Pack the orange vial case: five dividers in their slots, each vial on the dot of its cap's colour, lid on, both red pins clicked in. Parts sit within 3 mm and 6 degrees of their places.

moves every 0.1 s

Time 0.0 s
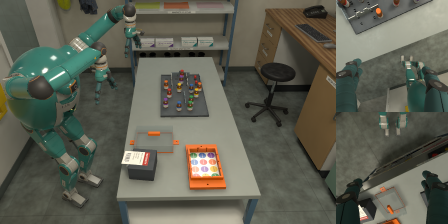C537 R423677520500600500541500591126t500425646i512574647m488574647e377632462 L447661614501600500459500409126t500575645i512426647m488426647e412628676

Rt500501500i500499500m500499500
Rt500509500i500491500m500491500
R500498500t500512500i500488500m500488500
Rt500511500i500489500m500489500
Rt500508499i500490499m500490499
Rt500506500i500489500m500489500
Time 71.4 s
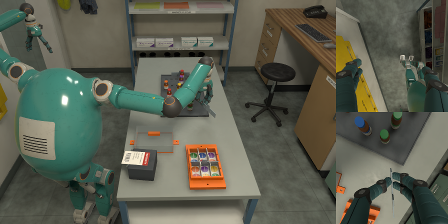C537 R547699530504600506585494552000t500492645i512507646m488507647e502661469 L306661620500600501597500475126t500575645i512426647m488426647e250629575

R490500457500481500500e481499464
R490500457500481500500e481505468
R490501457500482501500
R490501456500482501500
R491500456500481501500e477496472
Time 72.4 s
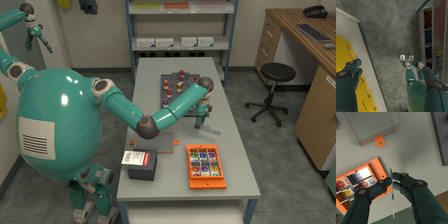C537 R537699483497600508532494594000t500492645i512507646m488507647e479664439 L306661620500600501597500475126t500575645i512426647m488426647e250628575

R490501457500481500500
R491502457500481501500
R491508457500484501500
R491516461500488500500
R494522475500493500500
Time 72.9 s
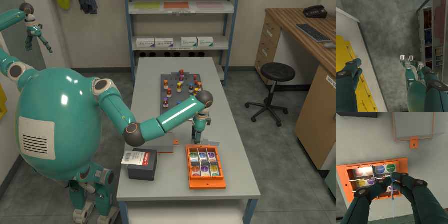C537 R531702460494600507503493600000t500492645i512507646m488507647e468666431 L306661620500600501597500475126t500575645i512426647m488426647e250628575

R498523489
R500515498
hold
hold
R500500500
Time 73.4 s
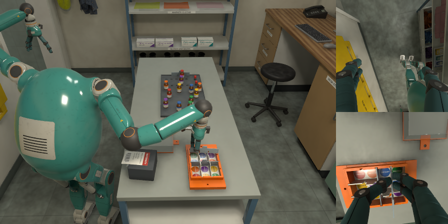C537 R531709457493600507501493600000t500492645i512507646m488507647e466669430 L305661620500600501597500475126t500575645i512426647m488426647e250628575

R500501500500499500500
R499502501
R499504502501498501500
R499505502
R499505502501499500500
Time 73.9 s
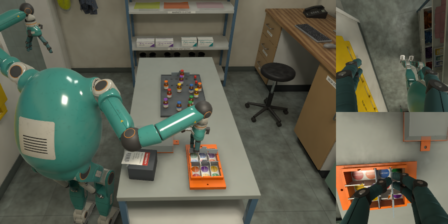C537 R530710458492599508498492600000t500492645i512507646m488507647e466670430 L306661620500600501597500475126t500575645i512426647m488426647e250628575

R499505501
R500506500
R501506499
R502504499
R503503500
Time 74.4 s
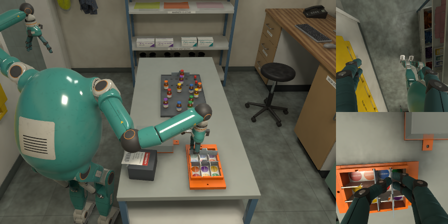C537 R531713458493599508498492600000t500492645i512507646m488507647e466672430 L306661620500600501597500475126t500575645i512426647m488426647e250628575

R502503501
R501504500
R499505500500500499500
R499505500500500497500
R498506500500500496500
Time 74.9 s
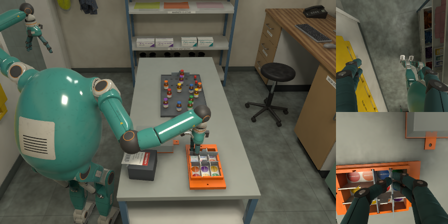C537 R531715458494600508498492600000t500492645i512507647m488507647e465673430 L306661620500600501597500475126t500575645i512426647m488426647e250628575

R498505500500500496500
R498506500500500497500
R499506500
R500506500
R500506500
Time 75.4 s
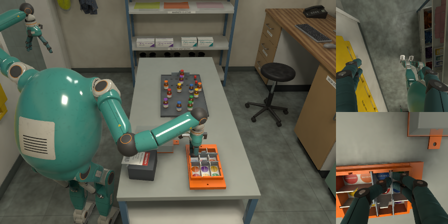C537 R530719458499600508497492600000t500492645i512507647m488507647e462676429 L306661620500600501597500475126t500575645i512426647m488426647e250628575

R499506500
R499506499
R500506499
R500505500i500492496m500490494
hold
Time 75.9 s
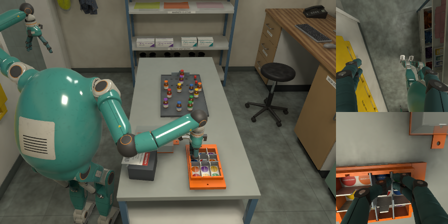C537 R530721458499600508498492600000t500492645i512507646m488507646e462677429 L306661620500600501597500475126t500575645i512426647m488426647e250628575

hold
R500500500
hold
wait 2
Rt500507497i500495498m500494498
R499501500t500501500i500499500m500499500
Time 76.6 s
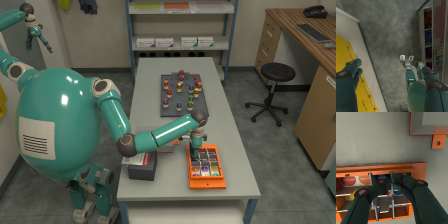C537 R530721458499600508497492600000t500492645i512507646m488507646e462677429 L306661620500600501597500475126t500575645i512426647m488426647e250628575

Rt500499500i500501500m500501500
Rt500497500i500503500m500502500
Rt500496500i500504500m500504500
Rt500495500i500507500m500506500
R499501501i500508501
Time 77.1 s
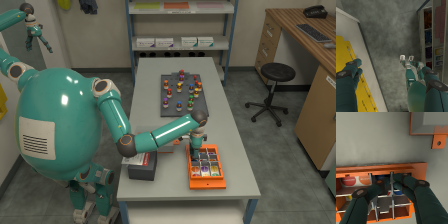C537 R530721457499600508498492600006t500487645i512509646m488511646e461677429 L306661620500600501597500475126t500575645i512426647m488426647e250628575

Rt500497500i500508501
Ri500508501
Rm500501500
Ri500506502
Ri500505502
